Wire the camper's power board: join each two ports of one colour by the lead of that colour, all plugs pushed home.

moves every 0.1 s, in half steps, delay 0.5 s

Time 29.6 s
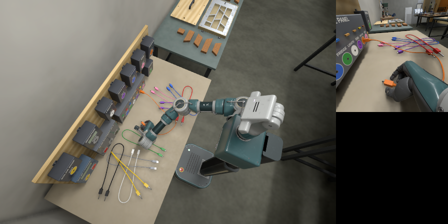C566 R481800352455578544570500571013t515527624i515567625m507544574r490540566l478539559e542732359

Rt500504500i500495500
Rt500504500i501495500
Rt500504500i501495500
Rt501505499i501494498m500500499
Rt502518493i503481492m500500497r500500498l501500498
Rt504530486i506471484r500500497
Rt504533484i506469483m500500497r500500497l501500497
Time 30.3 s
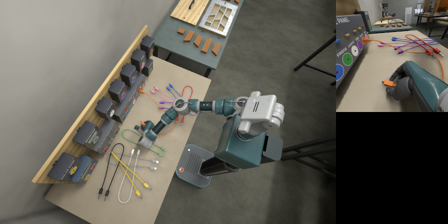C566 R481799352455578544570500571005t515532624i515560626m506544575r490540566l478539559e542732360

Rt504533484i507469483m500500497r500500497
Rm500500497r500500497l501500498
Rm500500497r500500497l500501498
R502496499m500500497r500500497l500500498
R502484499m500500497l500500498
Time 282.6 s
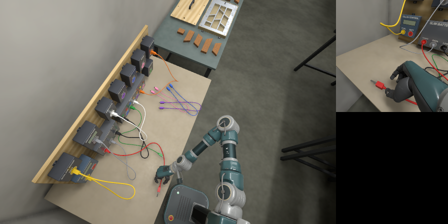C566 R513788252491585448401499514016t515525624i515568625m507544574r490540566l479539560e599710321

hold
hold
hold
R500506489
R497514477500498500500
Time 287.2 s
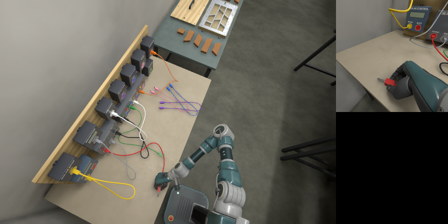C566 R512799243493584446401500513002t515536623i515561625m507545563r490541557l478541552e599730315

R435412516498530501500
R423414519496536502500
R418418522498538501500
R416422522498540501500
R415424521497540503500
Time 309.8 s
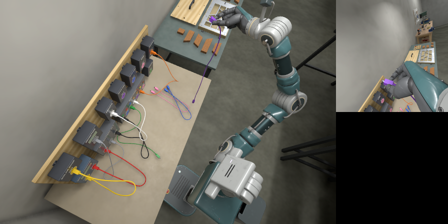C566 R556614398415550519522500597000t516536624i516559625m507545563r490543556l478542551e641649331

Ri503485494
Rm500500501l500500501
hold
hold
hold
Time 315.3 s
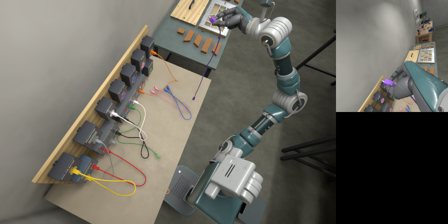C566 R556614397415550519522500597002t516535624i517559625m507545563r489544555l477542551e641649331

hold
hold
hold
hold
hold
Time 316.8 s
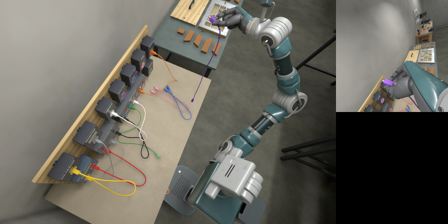C566 R556614397415550519522500597002t517534624i517558625m507545563r489544555l477542551e641649331

hold
hold
Rt501516495i502486495
hold
R496500493500498500500
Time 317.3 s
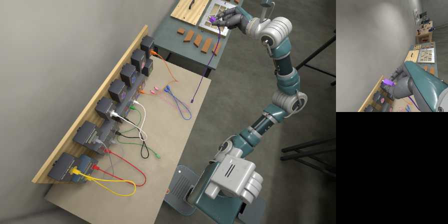C566 R556614397415550519522500597002t518534624i517558625m507545563r489544555l477542551e641649331

R490504485500494500500
R480512473500488500500
R469520456500480500500
R457526442502472499500
R447532433502466499500t501514495i502484494
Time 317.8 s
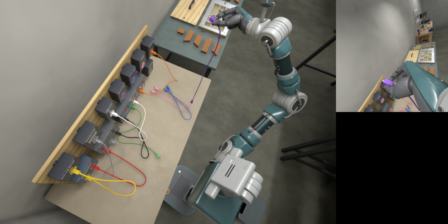C566 R556614397415550519522500597002t517535624i516559625m507545563r489544555l477542551e641649331

R441536426500464500500
R440536425499464498500t502518493i503481492r500500501
R440538425500464497500t502522491i504478490
R443542425502464499500t503525490i505475488
R448550429502468499500t503528488i505472486
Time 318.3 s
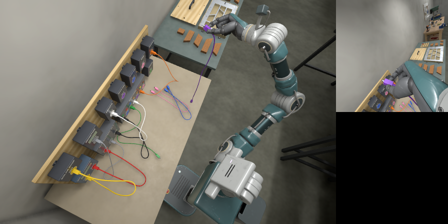C566 R549618388414550507508500600002t517535624i516559625m507545563r489544555l477542551e642653333

R458562434499476496500t503531486i504469484
R470576442502484493500t504532485i507468483e499548527
R486588452504492492500t503529486i506471485r500500499
R498596463504500492500t502523490i504477489l501500499
R508598472502506490500t501515495i503485494m500500499
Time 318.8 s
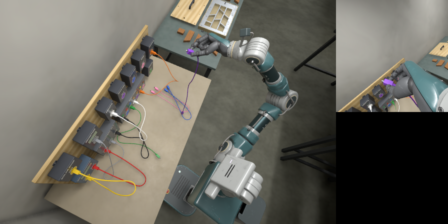C566 R534629368417551479475500597001t517535624i518558625m507545563r490544556l478542551e641659339

R512600477504510489500t501516494i503484493
R512600480504512489500t502520493i503480492
R507602486504514489500t502523491i503477490m500500501
R501602494504512489500t503526489i503473487l500500501e442626533
R496602501503512487500t504529487i502470484e456614516
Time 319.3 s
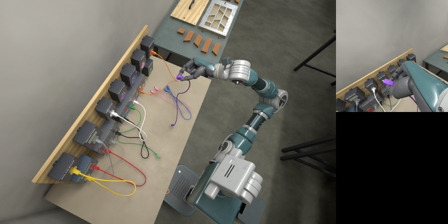C566 R527651354423556470463500593001t517535624i516558625m507545563r490543556l478542551e642672345

R492602509503512487500t506532485i504468482
R486598517501512489500i506469483
R479596525501510489500t506533484
R476594530502510490500
R473592533504510489500
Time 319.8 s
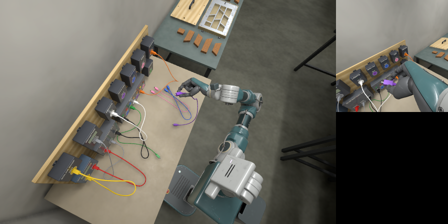C566 R530676350425563479472500596001t515535624i519558625m507545562r490543555l478542550e632703355

R468590534502510490500
R467590535501510492500e495532488
R467590535502512493500e487536490
R464588535502516493500e476540494
R460586536501518494500e464546494
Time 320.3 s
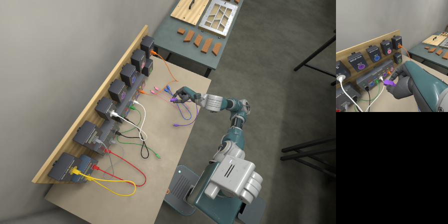C566 R526707357430571488483501599001t515536624i516558625m507545563r490543555l478542551e627723353

R457584536502520496500e454552489
R456582534500522497500e449556485
R454576533500522500500
R455568530500522500500e458504512
R460558523500520500500e473442546
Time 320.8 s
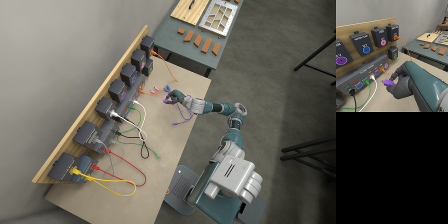C566 R517732367435576496494500600001t515536624i516558625m507545563r490543555l478542551e624732351

R468550524503518500500e476412559
R472548523500518500500e467416551
R468552524500518500500e450432539
R462560526500518500500e434454527
R453562528499518498500e425476516
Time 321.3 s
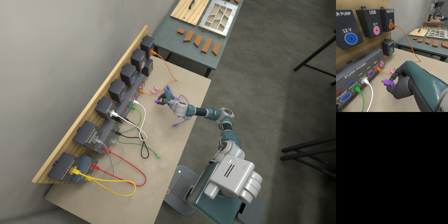C566 R506752377437578506511501599001t515536624i516558625m507545563r490543555l478542551e610743350

R447560531499518498500e417496504
R445552528500516500500e421510496
R451540523500510500500e435514491
R462524516
R475510510500502500500
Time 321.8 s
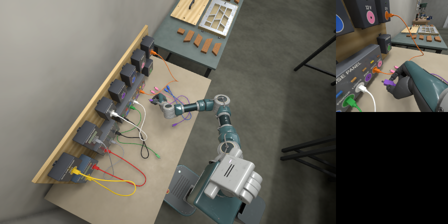C566 R495769386440577519530500595001t515536624i516558625m507545563r490543555l478542551e598725362

R487504503t506530486i506471484
R494500499t505522491i504478490m500500499l500500499
Rt504514495i502486494
hold
Rl501500500
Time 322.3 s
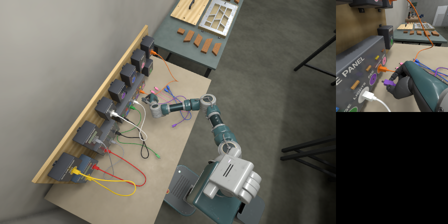C566 R481782394442578525541500591001t515536624i516558625m507545563r490543555l478542551e579726361

Rt501514495
hold
R502498499
hold
hold
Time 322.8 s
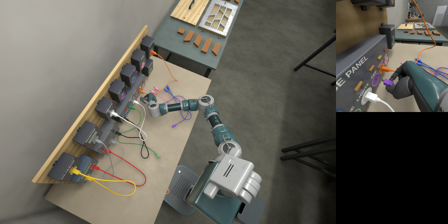C566 R479782395443578526541500591002t518535624i516558625m507545562r490543555l477542550e577727360

hold
R497496500498494494500t500517494i503482493m500500501l500500501
R494496502495488488500t501522492i504478491
R493494504494486487500t501523491i504477490
R493496504494486487500
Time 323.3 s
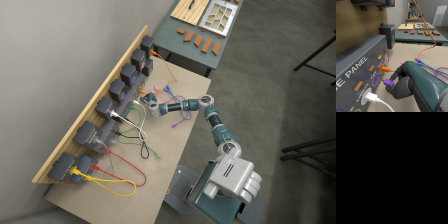C566 R479782395443578526541500591002t518535624i516558625m507545562r490543555l478542550e577727360

hold
hold
Rt504523491i501476489
hold
hold
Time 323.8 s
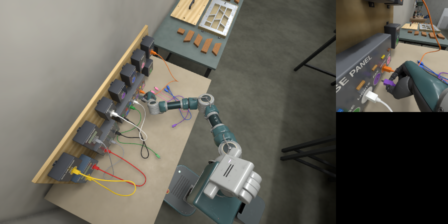C566 R478782396447583518533501594001t517535624i518558625m507545563r490544555l477542551e577725361

R501500494501508502500t506523491
R501500494501516504500
R499500493501518504500
R501502494501518504500
R499502493502518506500e481500495
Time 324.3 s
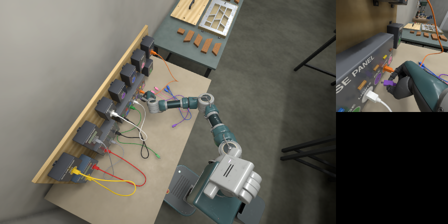C566 R478782396448584516531501595001t515535624i519558625m507545563r490544555l477542551e576724361

R501500494502518506500t506524491e477492498
hold
hold
hold
R494498499500508503500e485496497
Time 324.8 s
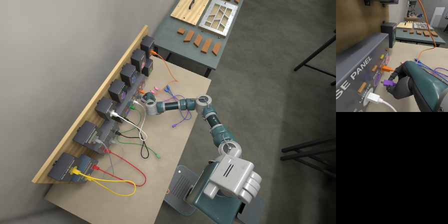C566 R478783395448582524544501590001t515535624i519558625m507545563r490544555l477542551e573726360

R488498502501514504500t506523491
R484498503503510503500e474496493
R487500503e480488498
R490498503e486488499
R493496501e489490499
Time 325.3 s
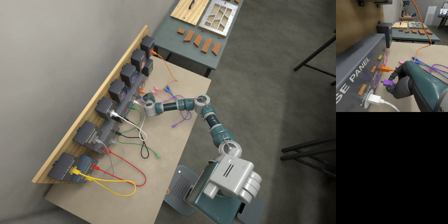C566 R478783395448581528550502586001t516535624i519558625m507545563r490544555l477542551e571725360

R493492498t505526489i502474487e490486501
R493492498t506531485i503470483e488484502
Rt507536482i505466480
Rt508540478i508463477
Rt509543474i510460473
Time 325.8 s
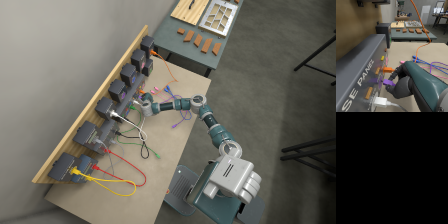C566 R475783397449580532556502583001t518535624i519558625m507545563r490544555l477542551e565723359

Rt508547469i511457469
Rt504545470i511457468
Rt498541474i512455467
R508498494t488525486i510458472m500500499r500500499l501500499
R521498488t482509497i505474486m500501497r500501498l500501498
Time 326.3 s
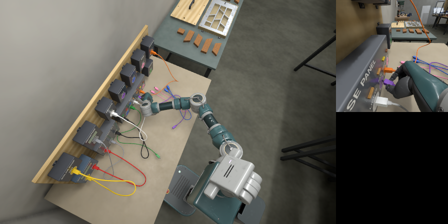C566 R474782397449580532556502583001t519536624i516557625m507545563r490544555l477542551e563720359

R525500487t485491508i498505506
R518500490t486495506i499501503m500500499r500500499l501500500
R508500494t487499503i502492495m499499501r500500501l501499501
Rt481472517i497515509m499498514r500496512l502496510
Rt481471517
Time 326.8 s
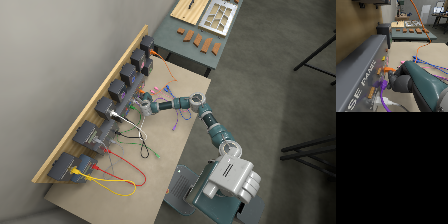C566 R474782397449580532555502583000t533568607i521531610m507545563r490543555l478542551e563720359

Rt482474515i498510506r500498509
Rt485485507m500500503l500500503
Rt488494503i500498499m500500499r500501499l500500499
Rt489494503i500499500m500500498r500500498l500501498
Rt489492503i499502501l500500499
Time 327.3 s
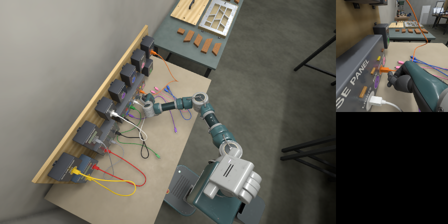C566 R478782395449580532555502583000t532563613i518544623m506543568r490541561l479540555e567720360

Rt489492502i498503501m500500501r500500501
Rt490494501i498501500m500500501r500500501l500500501
Rt493495501i499499499m500500499r500500499l500500499
R505492496t492493502i498501500m500500499r500500499l500500499
R509484495501498502500t493486502i496509502m500499500r500501500l501500500
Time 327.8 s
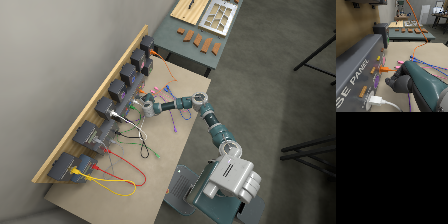C566 R478782395449580532555502583000t527550622i517549625m506544572r490540564l479539558e567720360

R519470489501492502500t493480502i495518503m500500502r500500502l501500502
R532458479504484502500t492478503i494521503
R543452467504476502500t494487501i496512500
R550454453501468502500t496496501i498506499
R552462444501462502500t497500500i498506499
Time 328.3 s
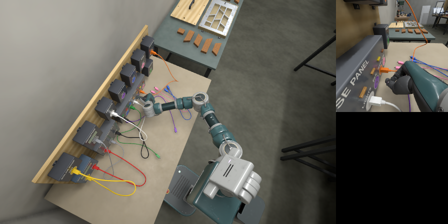C566 R478781395449579532555502583000t528549621i517548625m506544572r490540564l478539557e567719361

R550470438501458502500i498506499
R547476438500458500500t499501500i498506499
R545482439500458500500t499501501
R538486445500464500500
R531488456502472499500i498505499
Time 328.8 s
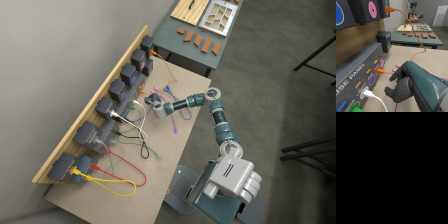C566 R488770387441578522536501593011t518527624i515563628m506544574r490540566l479539559e583713365

R521490469502480499500t499500500i498505499
R513494478500486500500t499500500i498505499
R505496488i498505499
R503498495500498500500i498505499
Ri498505499
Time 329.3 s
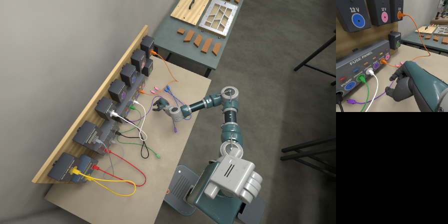C566 R500765371437578500501500600010t516529624i515564628m506544574r490540566l479539559e606708365

Ri498504499
Ri498504499
hold
Ri498505499 B500497503
Ri498505499 B499491507
Ri498505499 B497484513
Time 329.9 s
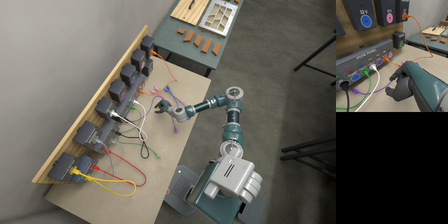C566 R502764367437578495492500600010t515529624i515564628m506544574r490540566l479539559e612706363

Ri498505499 B496478517
Ri498505499 B496473521
Ri498505499 B496468525
Ri498504499 B495464530
Ri498504499 B495460533
Ri498504499 B494456535
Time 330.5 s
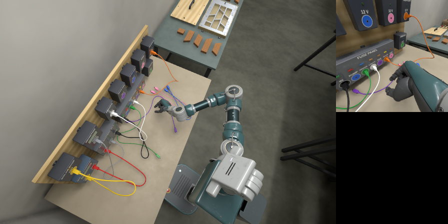C566 R502764368438578494490500600010t515529624i515564628m506544574r490540566l479539559e612706366

Ri498505499 B494454537
Ri498505499 B494452539
Ri498505499 B494451540
Ri498505499 B494450540
Ri498505499 B494450540
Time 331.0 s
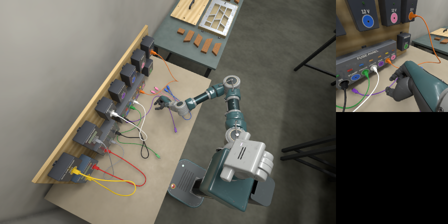C566 R502764374439578487479500598010t515529624i515564628m506544574r490540566l479539559e611706383

Ri498505499 B494451539
Ri498504499 B494453538
Ri498504499 B494455536
Ri498504499 B495458534
Ri498505499 B495462531
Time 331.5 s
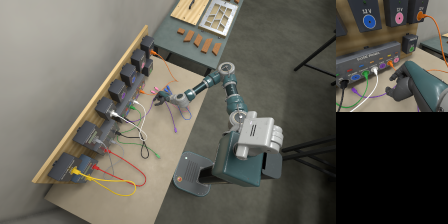C566 R501764380441578479466500594010t515529624i515564628m506544574r490540566l479539559e607706406

Ri498505499 B495467527
Ri498505499 B496472523
Ri498505499 B497477519
Ri498505499 B497482514
Ri498504499 B498488510
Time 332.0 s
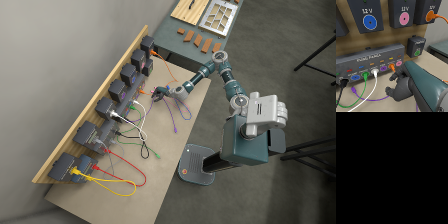C566 R498764388445578470452500588010t515529624i515564628m506544574r490540566l479539559e600706428

Ri498504499 B499494505
Ri498504499
Ri498505499
Ri498505499
Ri498505499
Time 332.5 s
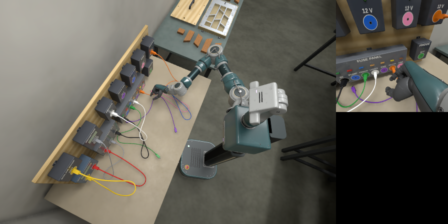C566 R496764391447578466446500584010t515529624i515564628m506544574r490540566l479539559e594706440

Ri498505499
Ri498505499
Ri498505499
Ri498504499
Ri498504499
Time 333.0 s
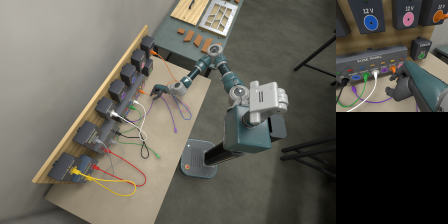C566 R496764391448578466445500584010t515529624i515564628m506544574r490540566l479539559e594706441

Ri498504499
Ri498505499
Ri498505499
Ri498505499
Ri498505499
Ri498505499
Ri498504499
Ri498504499
Ri498504499
Ri498505499
Ri498505499
Ri498505499
Ri498505499
Ri498505499
Ri498505499
Ri498504499
Ri498504499
Ri498504499
Ri498505499
Ri498505499
Ri498505499
Ri498505499
Ri498505499
Ri498504499
Ri498504499
Ri498504499
Ri498505499
Ri498505499
Ri498505499
Ri498505499
Ri498505499
Ri498504499
Ri498504499
Ri498504499
Ri498505499
Ri498505499
Ri498505499
Ri498505499
Ri498505499
Ri498505499
Ri498504499
Ri498504499
Ri498504499
R504498497500496500500i498505499
R503498493500490500500i498505499
R508500488500478500500i498505499
R513502481500462500500i498505499
R526508468502448500500i498505499
R546518452502440502500i498504499
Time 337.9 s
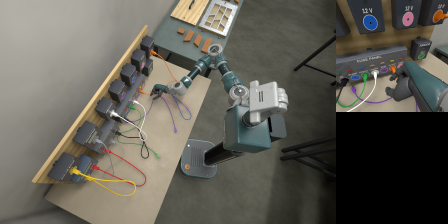C566 R496764392448578466445500584010t515529624i515564628m506544574r490540566l479539559e594706441

R562528439500440502500i498504499
R575536433500446500500i498504499
R582544429500448500500i498505499
R582552427500450500500i498505499
R578554432500452500500i498505499
